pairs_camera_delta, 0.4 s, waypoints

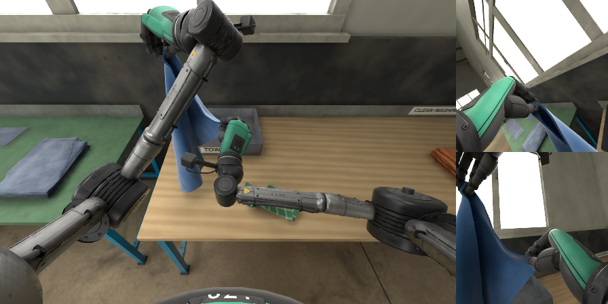R -13 -85 524, -28 -41 87, 56 -80 -20, 0, tips 14 41 125, 22 51 126, 2 50 125, -13 47 122, -28 49 109. L -146 -244 424, -46 14 87, 49 87 12, 0, tips 15 -42 125, 21 -54 127, 4 -52 127, -13 -47 122, -28 -49 109. Base. Head 0 45. Camera 703, 0 -71 -71

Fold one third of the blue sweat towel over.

R: position x=+34 y=-18 z=-16 rotation rx=-2.8 ry=+3.5 rz=-8.2 thumb thumb_x=+5 thumb_y=+38 thumb_z=-21 index index_x=-3 index_y=-24 index_z=-12 middle middle_x=+2 middle_y=-10 middle_z=-6 ring ring_x=+0 ring_y=+0 ring_z=+0 little little_x=+0 little_y=+0 little_z=+0 | L: position x=-1 y=+7 z=-3 rotation rx=+0.9 ry=+8.3 rz=+9.1 grip=+1 thumb thumb_x=+5 thumb_y=-40 thumb_z=-22 index index_x=-2 index_y=+23 index_z=-11 middle middle_x=+2 middle_y=+13 middle_z=-7 ring ring_x=+0 ring_y=+0 ring_z=+0 little little_x=+0 little_y=-1 little_z=+0 | base forward=+0 left=+0 turn_left=+0.0
